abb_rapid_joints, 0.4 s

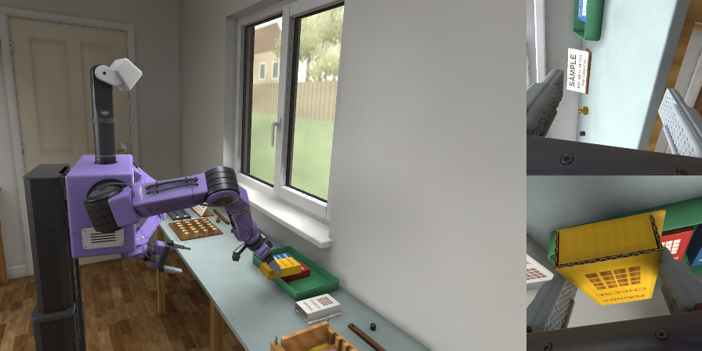R joints 107 16 43 92 -109 -45 106, 612 -78 872, 58 6 -81, -10 99 0, 77. L joints 52 38 48 132 -98 145 -30, 306 134 842, 94 4 -34, -34 -2 -94, 94. Torso joints 780. Base. Camera 136 -1164 1486, 35 91 -22, 93 -35 4
T_ROB_R: MoveAbsJ [106.7,15.5,42.7,92.4,-109.2,-45.3,106.1], vmax, fine, tool0;
T_ROB_R: g_MoveTo 76.9;
T_ROB_L: MoveAbsJ [52.0,38.3,48.3,132.3,-97.6,144.8,-30.4], vmax, fine, tool0;
T_ROB_L: g_MoveTo 93.9;
Set_torso [780.5];
Set_base [0.0,0.0,0.0];

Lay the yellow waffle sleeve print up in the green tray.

T_ROB_R: MoveAbsJ [96.6,10.4,45.3,64.0,-91.5,-35.9,73.4], vmax, fine, tool0;
T_ROB_R: g_MoveTo 74.8;
T_ROB_L: MoveAbsJ [52.0,38.3,48.4,132.5,-97.8,144.9,-30.6], vmax, fine, tool0;
T_ROB_L: g_MoveTo 94.0;
Set_torso [779.5];
